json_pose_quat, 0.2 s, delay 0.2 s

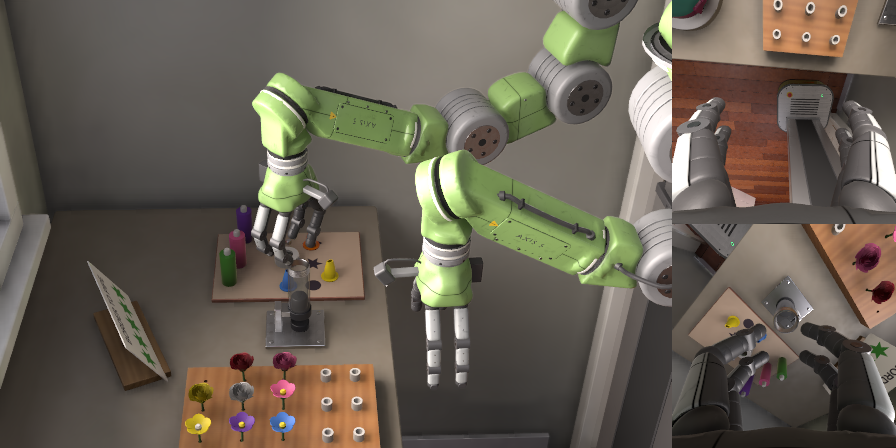R 534 -89 172, 0 0 -100, 68 74 0, 38, tips 18 -27 146, 18 27 147, -18 26 146, -18 -27 147. L 346 177 207, 0 0 -100, 0 -100 0, 126, tips 18 74 147, 18 -74 147, -18 -74 147, -18 74 147. Base. Camera 573 1171 1168, -7 -79 -60, -100 8 0
{"right": {"position": [0.534, -0.089, 0.172], "rotation": [0.001, -0.364, -0.932, 0.002], "gripper": 0.038, "thumb": [0.018, -0.027, 0.146], "index": [0.018, 0.027, 0.147], "middle": [-0.018, 0.026, 0.146], "ring": [-0.018, -0.027, 0.147]}, "left": {"position": [0.346, 0.177, 0.207], "rotation": [0.000, 1.000, 0.000, 0.000], "gripper": 0.126, "thumb": [0.018, 0.074, 0.147], "index": [0.018, -0.074, 0.147], "middle": [-0.018, -0.074, 0.147], "ring": [-0.018, 0.074, 0.147]}, "base": [0.000, 0.000, 0.000]}

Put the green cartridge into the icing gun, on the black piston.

{"right": {"position": [0.593, -0.147, 0.149], "rotation": [0.001, -0.434, -0.901, 0.001], "middle": [-0.018, 0.027, 0.146]}, "left": {"rotation": [0.000, 1.000, 0.000, -0.001]}}
